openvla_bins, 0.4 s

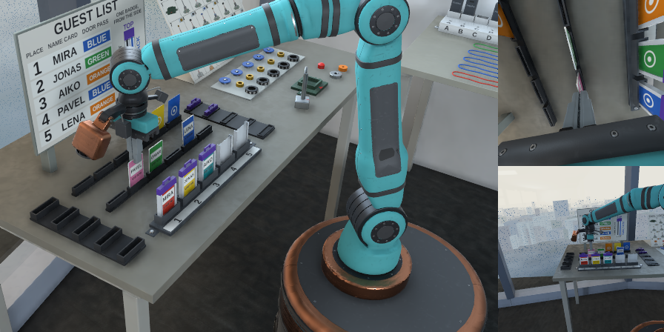R -268 -22 1401, -5 82 57, 87 32 -38, 1. Camera 1666, 6 -82 -57

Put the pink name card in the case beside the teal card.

129 112 118 128 128 128 1
